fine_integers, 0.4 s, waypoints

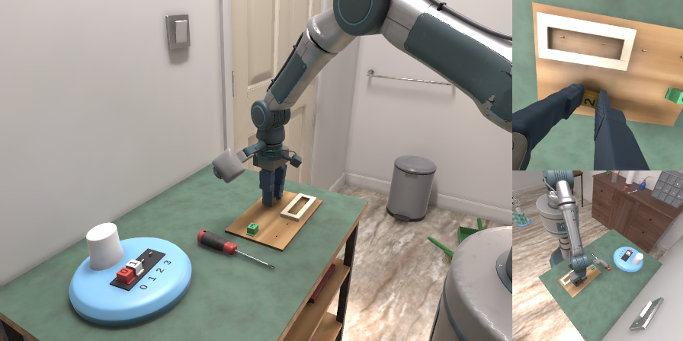R 675 -73 25, -1 0 -100, -17 98 0, 23. Base. Camera 29 568 551, 67 -61 -43, -67 -74 1
67503,-7344,2531,2732,-31223,-14,2274,0,0,0

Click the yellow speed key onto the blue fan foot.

67353,-6004,8337,3717,-31128,-16,0,6,3,0
